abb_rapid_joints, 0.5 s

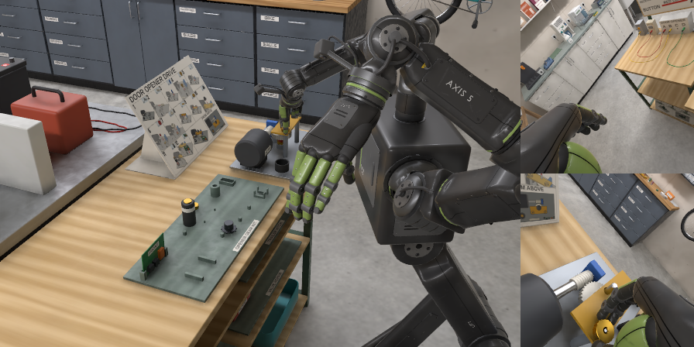R joints 50 115 -70 125 58 -80 116, 235 -584 121, 2 1 -100, -6 -100 -1, 23, tips 14 27 124, 24 64 125, 6 67 125, -11 43 56, -22 42 51. L joints 28 130 19 104 111 -102 54, 270 415 508, 0 1 -100, -77 -64 -1, 96, tips 15 12 123, 21 -106 124, 4 -106 125, -13 -107 122, -28 -104 102. Torso joints 449. Base. Camera 385 1085 939, -3 -86 -51, -100 5 -1
T_ROB_R: MoveAbsJ [50.4,115.2,-69.7,124.7,58.2,-80.0,115.8], vmax, fine, tool0;
T_ROB_R: g_MoveTo 23.4;
T_ROB_R: Set_thumb [14.4,27.1,124.3];
T_ROB_R: Set_index [24.4,64.1,124.7];
T_ROB_R: Set_middle [6.4,66.9,125.2];
T_ROB_R: Set_ring [-10.5,42.7,56.2];
T_ROB_R: Set_little [-22.1,41.8,50.9];
T_ROB_L: MoveAbsJ [28.2,129.6,19.1,104.0,110.7,-101.9,53.5], vmax, fine, tool0;
T_ROB_L: g_MoveTo 96.0;
T_ROB_L: Set_thumb [15.0,12.0,123.1];
T_ROB_L: Set_index [21.1,-105.6,124.2];
T_ROB_L: Set_middle [4.0,-106.2,125.3];
T_ROB_L: Set_ring [-12.5,-106.9,121.5];
T_ROB_L: Set_little [-28.1,-104.4,102.2];
Set_torso [448.6];
Set_base [0.0,0.0,0.0];

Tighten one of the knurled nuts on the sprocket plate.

T_ROB_R: MoveAbsJ [47.6,129.4,-79.5,124.4,55.8,-33.8,73.4], vmax, fine, tool0;
T_ROB_R: g_MoveTo 33.3;
T_ROB_R: Set_thumb [14.8,22.8,124.2];
T_ROB_R: Set_index [23.4,70.7,125.6];
T_ROB_R: Set_middle [6.5,70.8,125.2];
T_ROB_R: Set_ring [-10.5,41.0,64.2];
T_ROB_R: Set_little [-21.0,39.0,57.8];
